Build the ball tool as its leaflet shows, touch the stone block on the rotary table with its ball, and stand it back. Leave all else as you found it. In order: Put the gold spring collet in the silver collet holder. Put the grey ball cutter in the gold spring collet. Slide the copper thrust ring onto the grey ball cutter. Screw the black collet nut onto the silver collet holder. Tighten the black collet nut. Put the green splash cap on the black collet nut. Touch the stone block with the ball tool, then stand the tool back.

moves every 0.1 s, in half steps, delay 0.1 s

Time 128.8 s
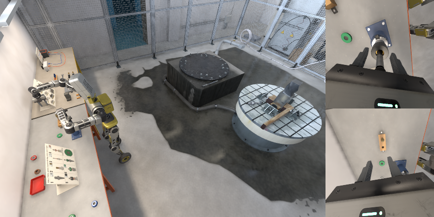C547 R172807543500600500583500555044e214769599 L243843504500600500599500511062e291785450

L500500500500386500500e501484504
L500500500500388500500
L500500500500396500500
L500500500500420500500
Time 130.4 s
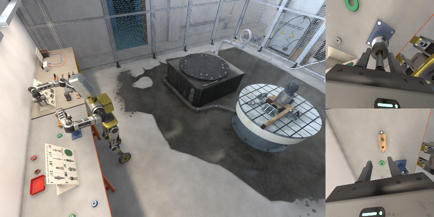C547 R172807543500600500583500555044e214768599 L243842504500600500581500559048e291783451

L500500500500560500490
L500500500500560500490
L500500500500556500490e500502500
L500500497500542500500
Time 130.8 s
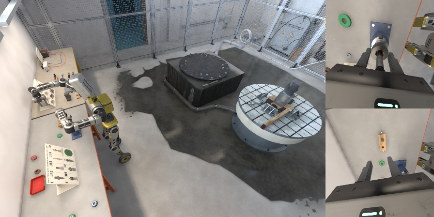C547 R172807543500600500583500555044e214769599 L243842504500600500597500526049e291785450

L500500500500528500500
L500500500500514500500
hold
hold
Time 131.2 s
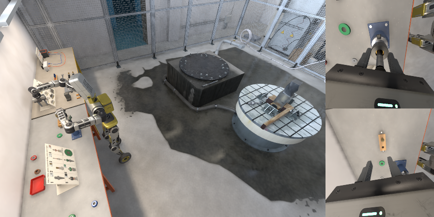C547 R172807543500600500583500555044e214769599 L243842504500600500599500513048e291785450

L500500500500506500500
L501500502500516500500
L501500502500528500500
L500500503500540500500
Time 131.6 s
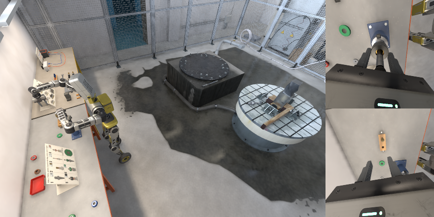C547 R172807543500600500583500555044e214769599 L243842503500600499600500500049e291785450

L501500504500546500500
L502500506503544500500
L502500506503534500500
L501500502502522499500
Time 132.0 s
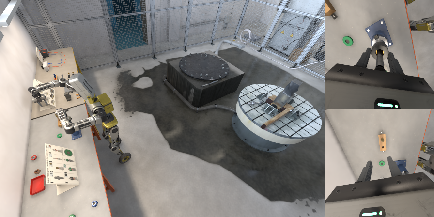C547 R172807543500600500583500555044e214769599 L243842504499600500596501473049e291787450

Le500492503
hold
L502500499500500500500
hold
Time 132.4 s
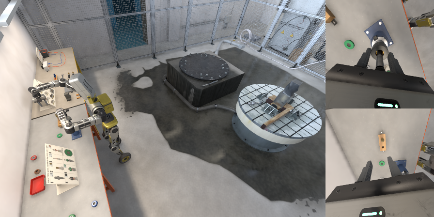C547 R172807543500600500583500555044e214769599 L243842504500600500595500469049e291786450

hold
L502502499500506500500
L502502499500514500500
L502500499499526498500
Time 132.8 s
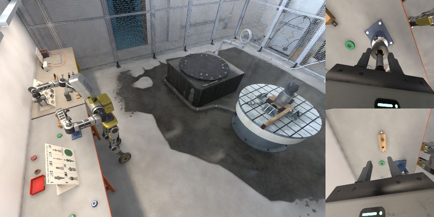C547 R172807543500600500583500555044e214769599 L243842504500600501593501462048e291786450

L502500499497536500500
L500500497498542501500
L502500499500542500500
L502500499499534498500
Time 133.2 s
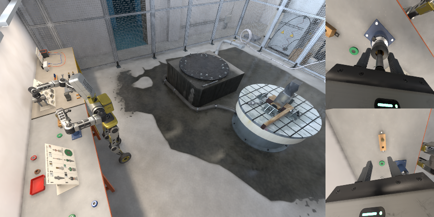C547 R172807543500600500583500555044e214769599 L243842504500600500579500438050e291787450

L502500499499524498500
L502500499500512500500
hold
hold
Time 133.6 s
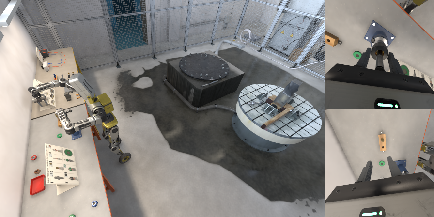C547 R172807543500600500583500555044e214769599 L243842504500600500573500432049e291788450

L502500499500506500500
L503500498500514500500
L502500496500526500500
L502500496499536498500
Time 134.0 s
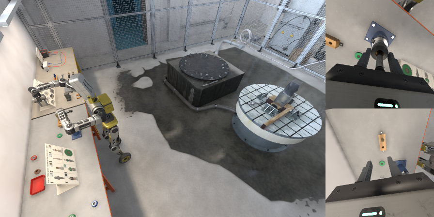C547 R171807543500600500583500555044e214769599 L243842504499600500566501424049e291788450

L502502496499542498500
L502502496497542500500e500498500
L502500496498534501500
L500500497500522500500
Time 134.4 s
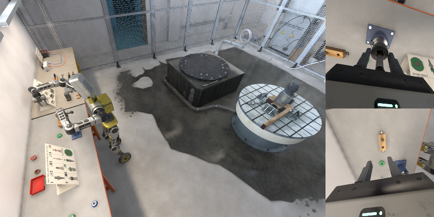C547 R171807543500600500583500555044e214768599 L243842504499600500542500409050e291788449

L503500498499512498500
hold
hold
L500500497499508498500
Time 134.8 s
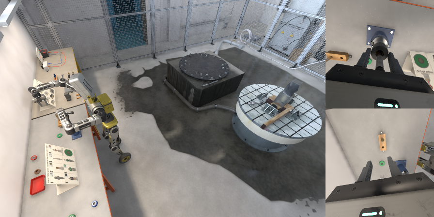C547 R172807543500600500583500555044e214768599 L243842504500600500538500408049e291789450

L499500496499516498500
L500500497500528500500
L502500496500538500500
L502500496499542498500
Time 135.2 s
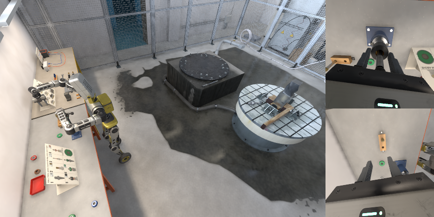C547 R172807543500600500583500555044e214768599 L243842504500600500516500401048e291789449

L499500496499540498500
L497500495498532501500
L499500496500522500500
L501500494500512500500
